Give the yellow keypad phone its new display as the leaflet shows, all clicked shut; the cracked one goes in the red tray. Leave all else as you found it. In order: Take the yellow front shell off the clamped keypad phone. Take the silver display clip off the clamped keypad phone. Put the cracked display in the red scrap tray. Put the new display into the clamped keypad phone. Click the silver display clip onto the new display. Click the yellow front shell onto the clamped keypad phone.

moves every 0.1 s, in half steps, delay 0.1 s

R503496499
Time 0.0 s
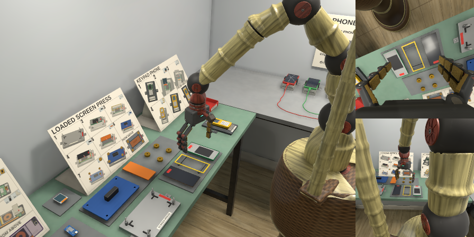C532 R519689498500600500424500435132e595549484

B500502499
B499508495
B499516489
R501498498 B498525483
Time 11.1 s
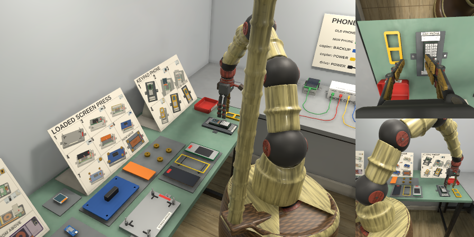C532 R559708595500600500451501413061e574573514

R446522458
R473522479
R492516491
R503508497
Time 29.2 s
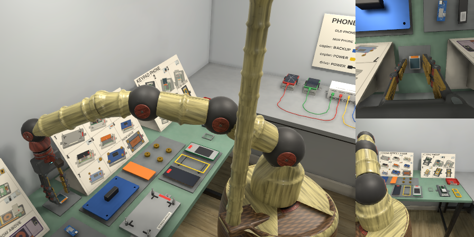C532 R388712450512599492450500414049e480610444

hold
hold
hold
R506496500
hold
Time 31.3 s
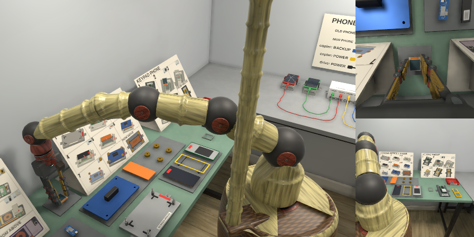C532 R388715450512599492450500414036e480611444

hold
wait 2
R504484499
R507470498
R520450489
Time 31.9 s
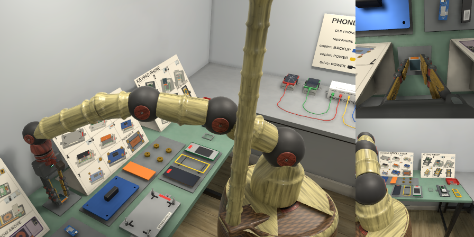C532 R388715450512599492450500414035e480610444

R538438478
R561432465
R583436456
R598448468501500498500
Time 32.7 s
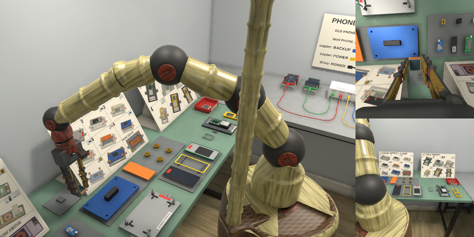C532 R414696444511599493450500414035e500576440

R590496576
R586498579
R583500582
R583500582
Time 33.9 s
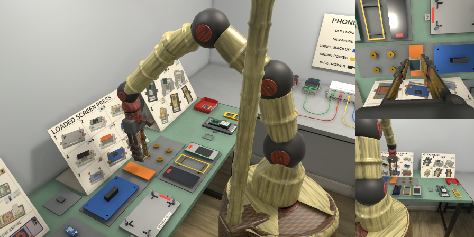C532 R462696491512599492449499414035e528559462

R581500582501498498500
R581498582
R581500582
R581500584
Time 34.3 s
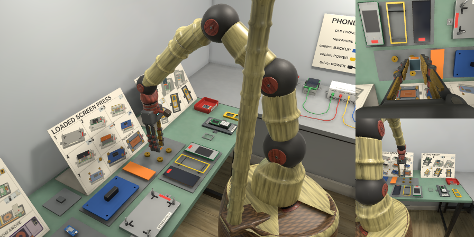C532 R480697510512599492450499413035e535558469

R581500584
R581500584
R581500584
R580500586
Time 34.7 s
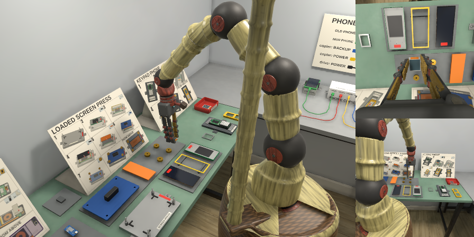C532 R496698527512599492450499413035e542558477

R580500586
R581500584
R581500584
R581500584
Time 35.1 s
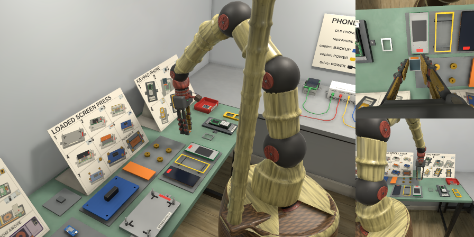C532 R512699544512599492450499413035e548559485

R581500584
R581500584
R581502584500500500500
R578504585
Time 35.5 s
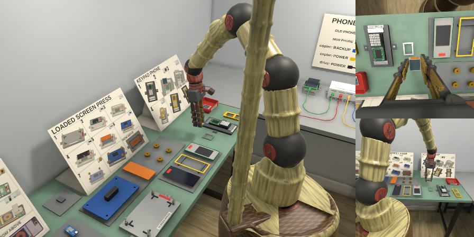C532 R526699559512599492450499413035e555562494

R578508585
R578518581
R573530575
R554540554
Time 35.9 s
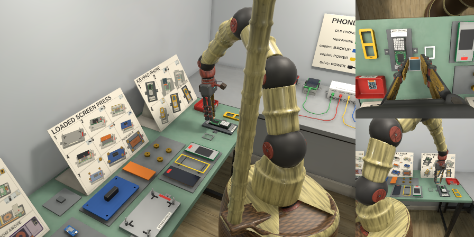C532 R543702579512599491450498413035e562569505

R534544533
R513536512
R503522503
R499508497
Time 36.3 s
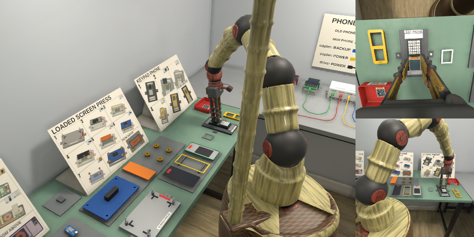C532 R552710587512599491450499413035e564576513

hold
Re495500511
hold
hold
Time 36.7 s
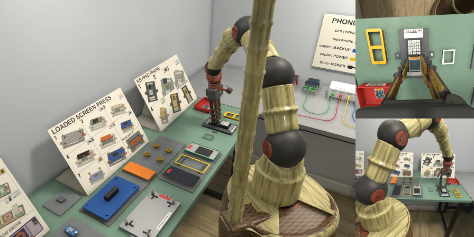C532 R551712587512599492450499413035e564576513

hold
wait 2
R501496498
R499496497
hold
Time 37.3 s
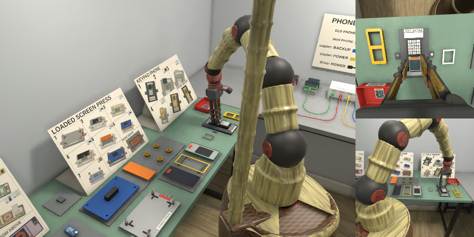C532 R551712587512599492450499413035e564576513

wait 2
R503500499
R503502499500498500500
R503504499
R500502500
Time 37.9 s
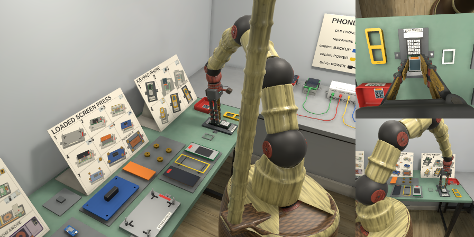C532 R551712587512599492450499413035e564576514

hold
R501498498
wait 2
R501498498500500500510
R501498498500500500507
hold
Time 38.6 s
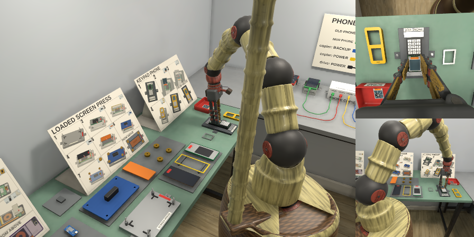C532 R551713587512599492451499413035e564577514

hold
R503498499
hold
R503492497
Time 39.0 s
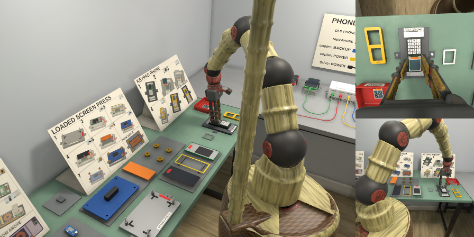C532 R551713587513599492451499413042e564577514

R501480496
R495472484501500503512
R481470461503500505500
R467478429506500508500
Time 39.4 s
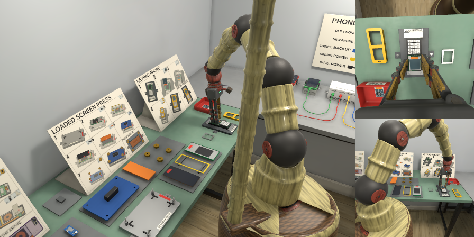C532 R551710586512599493451499413042e564575512

R455484409509500511500
R454500400509500513500
R454514406506500514500
R466526429505500512500
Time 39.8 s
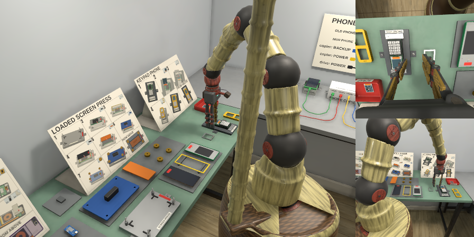C532 R542708570505600498451501413051e563565500

R481532461
R495528484
R501518496
R503506499
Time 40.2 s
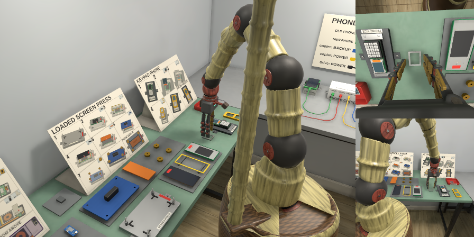C532 R538713560500600501451501413054e561564497

hold
hold
R503506499
R504514499
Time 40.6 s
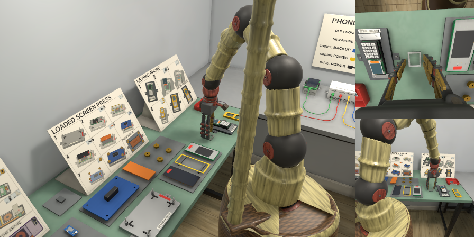C532 R537715560500600500451500413054e561564497

R504518499
R503510499
R503504497
hold
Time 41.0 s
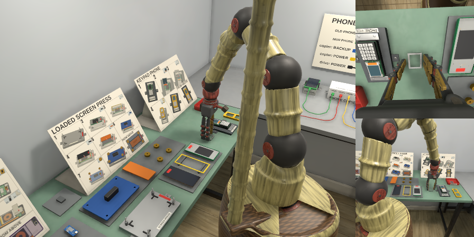C532 R538718560500600500451500413054e561566499

hold
R503496499500500500478
hold
hold
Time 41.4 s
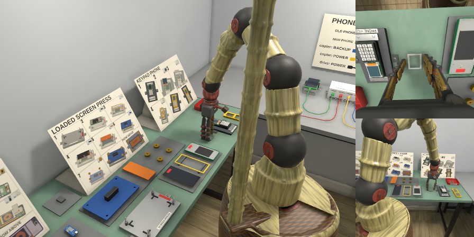C532 R538718560500600500451500413054e561566499

hold
hold
hold
hold
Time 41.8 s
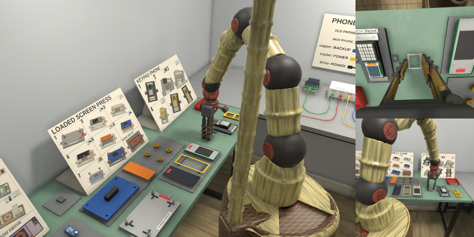C532 R538718560500600500451500413042e561566499

hold
hold
hold
R501486498
R502472501
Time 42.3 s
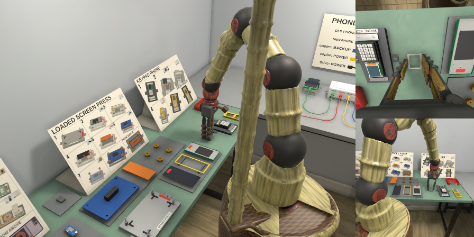C532 R538718560500600500451500413041e561566499

R507452511
R515442528
R528450559
R539468583
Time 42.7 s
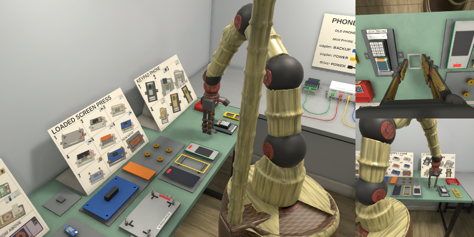C532 R539711562500600501451500413041e563563496

R545488598
R543498597
R536510574
R526516550
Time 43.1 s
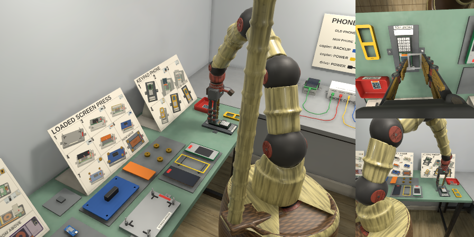C532 R547708583500600499451499413041e567568505

R514518523
R504512508
R501506498
hold
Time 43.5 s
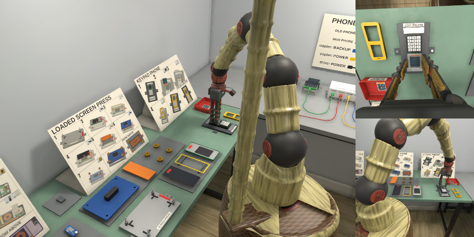C532 R550711588500600500451500413041e568572510

R501498498500502500500
hold
hold
hold
R501504496
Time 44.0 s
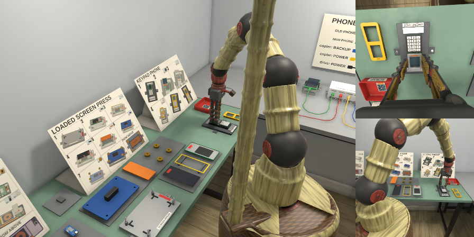C532 R550711588500600500450500413041e568572510

R501512496
R501518498
R501516498
R501518498
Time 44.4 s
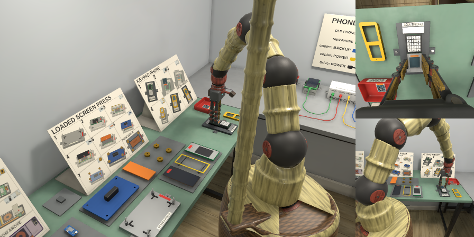C532 R550713588500600500450500413041e567573511

hold
hold
hold
R501506496
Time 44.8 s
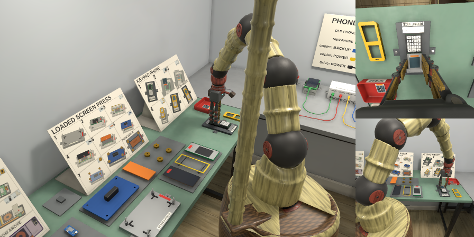C532 R550713588500600500450500413041e567574512

R501500496
R501496496
R501492496
hold
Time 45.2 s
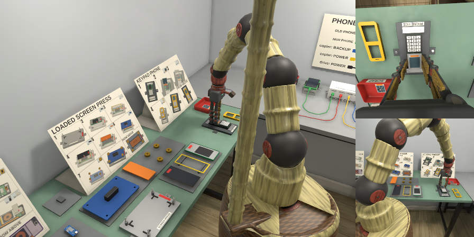C532 R550713588500600500450500413041e567574511

hold
R501490496500500500513
hold
hold
hold
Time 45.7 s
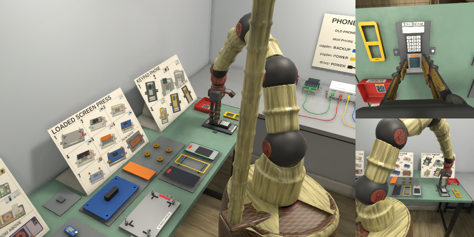C532 R550713588500600500450500413041e567573511

hold
hold
hold
hold
